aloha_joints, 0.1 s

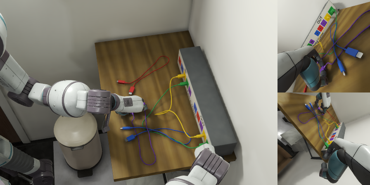R joints 90 53 -90 96 86 -45 -60, 752 -225 93, 44 -18 -88, 1 98 -19, 5, tips 24 40 133, 26 77 135, 9 54 93. L joints 17 14 -32 126 -27 -96 21, 521 128 3, 4 39 -92, -100 -4 -6, 6, tips 24 -39 133, 27 -75 135, 9 -55 93. Torso joints 534. Base. Camera 418 -640 1205, 10 58 -81, 98 -18 -1
[0.295, 0.240, -0.560, 2.201, -0.472, -1.682, 0.370, 0.05, 0.024, -0.039, 0.133, 0.027, -0.075, 0.135, 0.009, -0.055, 0.093, 1.570, 0.928, -1.568, 1.680, 1.505, -0.785, -1.042, 0.04, 0.024, 0.040, 0.133, 0.026, 0.077, 0.135, 0.009, 0.054, 0.093, 0.534, 0.000, 0.000, 0.000]

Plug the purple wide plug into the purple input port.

[0.303, 0.238, -0.557, 2.212, -0.469, -1.699, 0.357, 0.00, 0.025, -0.046, 0.129, 0.028, -0.067, 0.131, 0.009, -0.054, 0.089, 1.571, 0.929, -1.567, 1.681, 1.505, -0.785, -1.042, 0.04, 0.024, 0.040, 0.133, 0.026, 0.077, 0.135, 0.009, 0.054, 0.093, 0.533, 0.000, 0.000, 0.000]
